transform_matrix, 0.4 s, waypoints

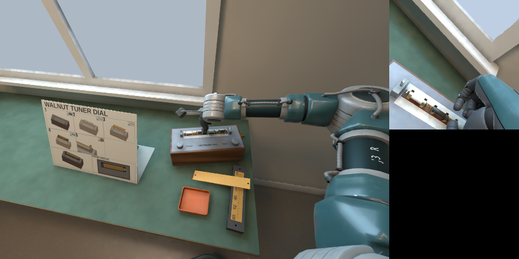R 562 -175 953, 0 0 -100, 98 -18 0, 8, tips 18 30 105, 18 62 107, 6 44 74, -10 40 65, -21 39 59. Base. Camera 131 -24 1435, 66 -17 -73, -26 -97 0
matrix: 0.177 0.984 -0.002 0.562 0.984 -0.177 0.000 -0.175 0.000 -0.002 -1.000 0.953; gripper: 0.008; thumb: 0.018 0.030 0.105; index: 0.018 0.062 0.107; middle: 0.006 0.044 0.074; ring: -0.010 0.040 0.065; little: -0.021 0.039 0.059
base: 0.000 0.000 0.000

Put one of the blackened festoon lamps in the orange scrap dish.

matrix: 0.178 0.984 0.005 0.573 0.984 -0.178 0.001 -0.171 0.002 0.005 -1.000 0.948; gripper: 0.009; thumb: 0.018 0.030 0.106; index: 0.018 0.063 0.108; middle: 0.006 0.043 0.074; little: -0.021 0.039 0.060
